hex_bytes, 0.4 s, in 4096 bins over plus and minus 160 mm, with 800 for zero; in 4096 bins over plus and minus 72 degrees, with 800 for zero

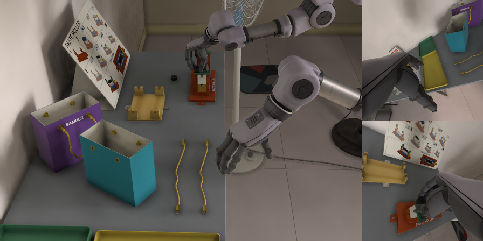R 27 913 1643, 1 100 -1, -76 1 65, 17, tips 14 30 124, 22 63 125, 5 61 125, -12 42 56, -28 39 51. L 123 754 924, 0 100 0, 98 0 20, 96, tips 15 12 123, 26 -105 124, 5 -106 125, -16 -106 122, -40 -102 103. Base. Camera 1041, -2 57 82, 100 3 0

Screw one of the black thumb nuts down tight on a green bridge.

80380E8007FD7FDCE5FA5800800800800800800800800800800800800800800800800800800800800800000800800800800800800800800800800800800800800800800800800
